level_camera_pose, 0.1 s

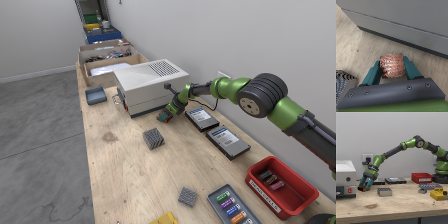R -31 492 616, -52 79 31, 52 0 86, 60. Camera 516, -2 61 79, 100 3 0
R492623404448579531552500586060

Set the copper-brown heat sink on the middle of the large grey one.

R492623404448579531552500586021
